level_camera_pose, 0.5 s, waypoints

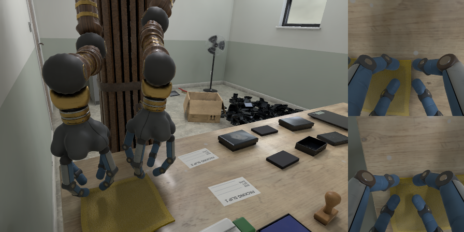R -196 379 450, 7 100 5, 95 -6 -31, 41, tips 0 -31 179, 31 0 179, 0 31 179, -31 0 179. L -64 377 518, -11 99 -6, 30 9 95, 42, tips 0 30 179, 30 0 179, 0 -31 179, -31 0 179. Camera 1297, 2 38 92, 100 -4 0
R451595362507600505595494469041t500500500i500500500m500500500r500500500 L484594379489599494530509595042t500500500i500500500m500500500r500500500

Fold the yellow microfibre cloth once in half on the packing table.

R450600359508600504595494471042 L482600375489599494529509595042i501500501r500500501
